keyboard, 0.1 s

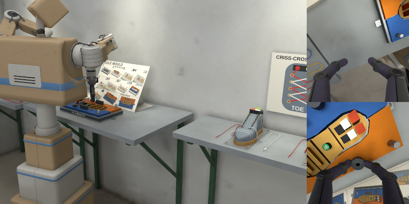R -379 530 1912, 0 100 -1, -32 1 95, 23, tips 0 -20 146, 0 20 146. L -644 432 1966, 0 100 0, 49 0 -87, 45, tips 0 31 146, 0 -31 146. Base. Camera 593, 0 28 96, 100 0 0

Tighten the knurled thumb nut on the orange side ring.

R> x3 thumb 0 -7 2 index 0 9 3
